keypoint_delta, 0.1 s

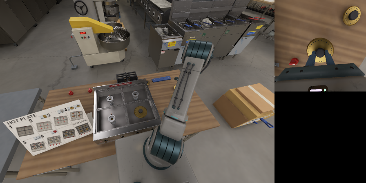R 359 747 535, -1 100 0, 86 1 51, 31. Base. Head -14 52. Camera 848, 0 78 62, 100 0 0

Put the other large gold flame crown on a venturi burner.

R484437494527500513472499485 E499500
